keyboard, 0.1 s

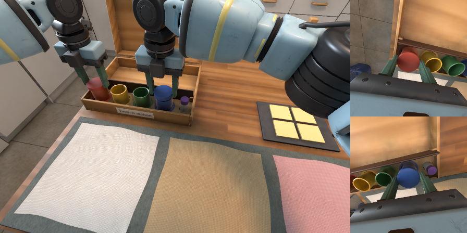R -34 311 359, 0 100 0, 98 0 -20, 56. L -244 316 405, 1 100 0, 98 -1 -20, 55. Base. Head 0 50. Camera 406, 0 77 64, 100 0 0

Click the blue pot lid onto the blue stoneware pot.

R> x10 L> f2 x9
